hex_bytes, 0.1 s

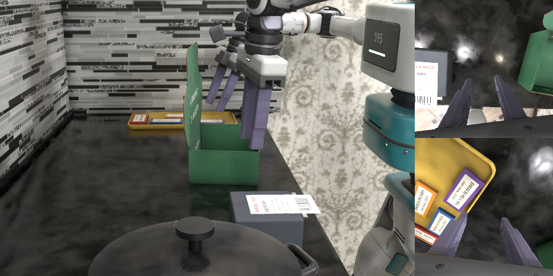R 25 333 1492, -37 93 -4, 44 13 -89, 62. L 84 269 911, -8 99 10, -27 -11 96, 40. Base. Camera 1291, 0 28 96, 100 0 0

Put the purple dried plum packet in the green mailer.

80A75C84A83C8259EB848800800800800800800AF3800800800
